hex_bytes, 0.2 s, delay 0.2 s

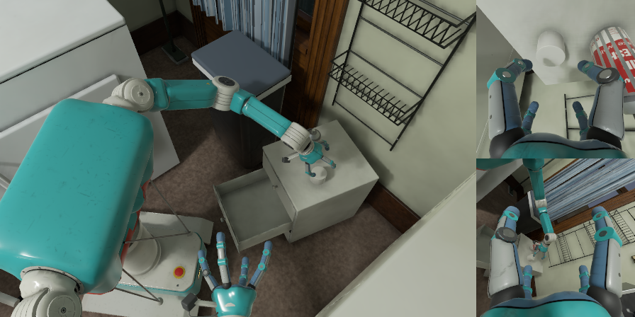R -40 667 192, 0 7 100, 96 -29 2, 126, tips 0 -73 123, 72 0 123, 0 72 123, -72 0 123. L 247 1014 612, 51 85 8, -70 36 61, 90, tips 0 51 123, 53 0 123, 0 -53 123, -53 0 123. Camera 1369, -4 85 53, 100 5 0

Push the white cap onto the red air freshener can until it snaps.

80080080080080080000080080080080080080080080080080080080081982485480080080061E8007AF80176A8007FF8008967FF896800800
